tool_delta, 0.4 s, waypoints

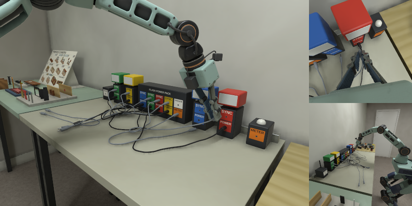R 200 213 631, 43 89 16, 59 -14 -79, 11. Base. Camera 312, 0 27 96, 100 -2 0

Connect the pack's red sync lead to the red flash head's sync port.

R512513509506504479489 B500500500
